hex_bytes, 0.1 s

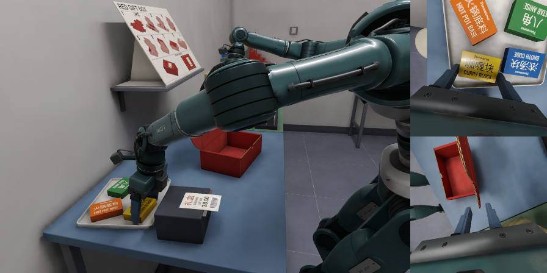R 95 228 1034, -16 94 -30, -87 1 49, 32. L -178 428 569, -23 97 7, 33 1 94, 85. Base. Camera 453, -2 38 92, 100 4 0

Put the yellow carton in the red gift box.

800800800800800800B608028007FC8008008003EC800800800
